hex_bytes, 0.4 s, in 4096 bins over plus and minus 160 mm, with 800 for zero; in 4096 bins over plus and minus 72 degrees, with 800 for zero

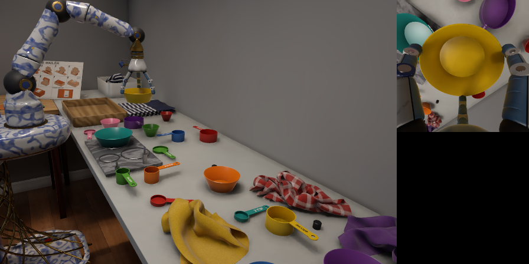R -280 265 1364, 1 100 1, 78 -1 63, 142, tips 0 -83 146, 70 40 147, -70 40 146. Base. Camera 503, 1 33 95, 100 -4 0

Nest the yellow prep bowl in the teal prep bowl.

5B332689A80280487911D80D806803800800800800800800800800800
